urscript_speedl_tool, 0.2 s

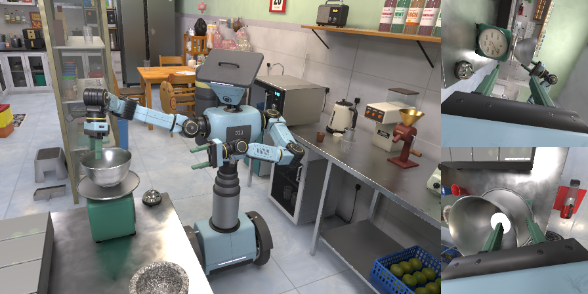R -433 499 1001, -1 94 -33, -65 25 72, 49. L -83 554 1113, -88 9 -46, -7 -100 -4, 66. Camera 780, 2 41 91, 100 -4 0

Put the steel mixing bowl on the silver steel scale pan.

speedl(in_tool([-0.024, 0.001, -0.159, 0.00, -0.02, 0.01]), a=5) # right
rq_move(119) # right
speedl(in_tool([0.000, 0.000, 0.000, 0.00, 0.00, 0.00]), a=5) # left
rq_move(102) # left
